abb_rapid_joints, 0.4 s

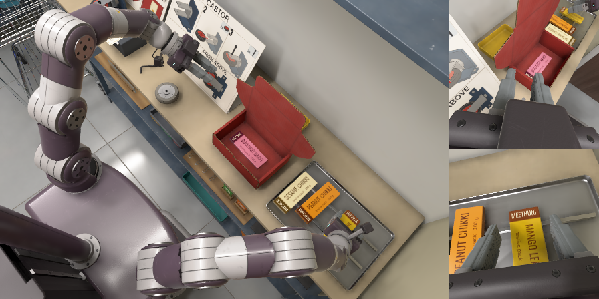R joints 40 39 28 83 -69 -29 -142, 550 -470 61, 73 -3 -68, -4 -100 0, 71. L joints 16 25 1 106 -112 -60 57, 521 129 268, 36 -74 -57, -90 -44 0, 26. Torso joints 708. Base. Camera 104 -296 1073, 31 25 -92, 71 -71 5
T_ROB_R: MoveAbsJ [40.2,39.4,28.0,83.1,-68.8,-28.8,-141.6], vmax, fine, tool0;
T_ROB_R: g_MoveTo 70.9;
T_ROB_L: MoveAbsJ [15.6,25.3,0.7,106.1,-111.7,-60.4,56.7], vmax, fine, tool0;
T_ROB_L: g_MoveTo 25.9;
Set_torso [707.9];
Set_base [0.0,0.0,0.0];

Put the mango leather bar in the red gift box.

T_ROB_R: MoveAbsJ [39.3,43.9,29.5,78.2,-65.2,-28.9,-144.6], vmax, fine, tool0;
T_ROB_L: MoveAbsJ [15.7,25.3,0.7,106.1,-111.8,-60.4,56.7], vmax, fine, tool0;
